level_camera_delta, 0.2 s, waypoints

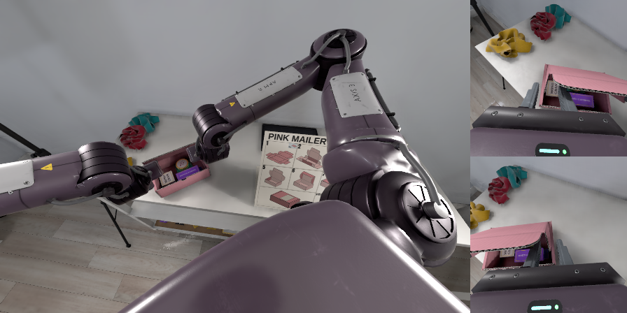R -127 457 377, -35 73 58, 88 4 48, 30. L -296 455 278, -33 73 60, 85 -5 53, 38. Base. Head -33 53. Camera 612, 0 80 60, 100 0 0

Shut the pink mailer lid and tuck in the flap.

R525485519476496507500 L495483486499493475500 B500500500 E501500
